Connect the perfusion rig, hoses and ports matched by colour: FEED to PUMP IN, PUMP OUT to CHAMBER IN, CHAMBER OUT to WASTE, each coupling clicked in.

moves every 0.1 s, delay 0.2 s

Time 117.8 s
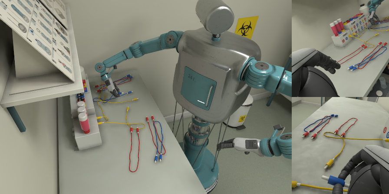C539 R456727533551586510509506401003t518534606i518557608m506545562e488660570 L593681385491592537598515487096t515512623i521394624m504394625e682624394

R501500498
hold
hold
hold
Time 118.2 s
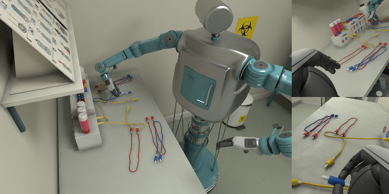C539 R455727533551586509509506401003t518534606i518557608m506545562e488660571 L593681386491592537598515487096t515512623i521394624m504394625e682624394

hold
hold
Re504508498
Re506513496
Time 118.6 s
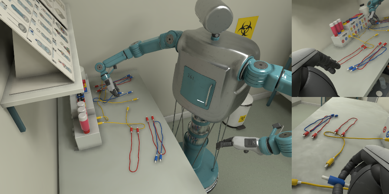C539 R455727533551586509509505401003t518534606i518557608m506545562e488660570 L593681386491592537598515487096t515512623i521394624m504394625e682624394

Re506514495
Re505512495
hold
Re502505497
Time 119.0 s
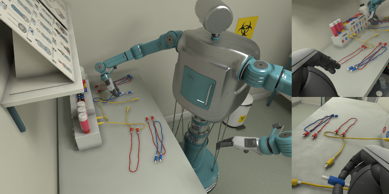C539 R455727533551586509509505401003t518534606i518557608m506545562e490665569 L593681386491592537598515487096t515512623i521394624m504394625e682624394

hold
hold
hold
R498499498500506500500
